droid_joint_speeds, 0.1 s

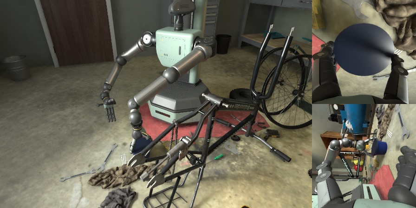R joints 14 57 -47 76 -9 54 -151, 537 -268 201, 48 87 -5, 13 -12 -98, 126, tips 0 -90 135, 23 88 137, 0 89 137, -23 89 137. L joints 75 -13 -137 25 -59 33 -50, 621 54 95, -8 3 -100, 97 -21 -8, 126, tips 0 78 143, 23 -76 146, 0 -78 145, -23 -76 145. Torso joints 114. Camera 1340 685 1002, -70 -49 -53, -56 83 -2

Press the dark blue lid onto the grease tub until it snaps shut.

[0.00, 0.00, 0.00, 0.00, 0.00, 0.00, 0.00, 0.00, 0.000, 0.000, 0.000, 0.000, 0.000, 0.000, 0.000, 0.000, 0.000, 0.000, 0.000, 0.000, 0.02, 0.09, 0.14, 0.15, -0.03, -0.16, -0.01, 0.01, 0.000, 0.000, 0.000, 0.000, 0.000, 0.000, 0.000, 0.000, 0.000, 0.000, 0.000, 0.000, 0.000]
